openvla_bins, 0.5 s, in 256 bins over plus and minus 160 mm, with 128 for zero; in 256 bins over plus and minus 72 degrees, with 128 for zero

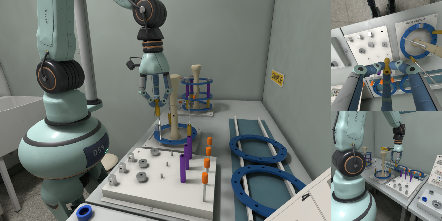R -27 -26 568, 6 94 33, 86 -22 47, 10, tips 0 -13 146, 12 7 145, -11 6 146. Base. Camera 349, -6 -94 -33

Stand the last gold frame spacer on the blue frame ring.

124 77 179 125 90 114 0 128 128 128 128 128 128 128 128 128 128 128 128
